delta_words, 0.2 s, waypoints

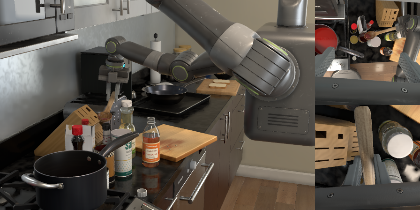R -172 464 1802, -10 99 9, 99 10 -5, 20. L -141 37 1506, -30 92 27, 41 -14 90, 110. Camera 706, 0 26 96, 100 -1 0

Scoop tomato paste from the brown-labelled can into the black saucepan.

R right 0 tipaway 0 close 20 L right 0
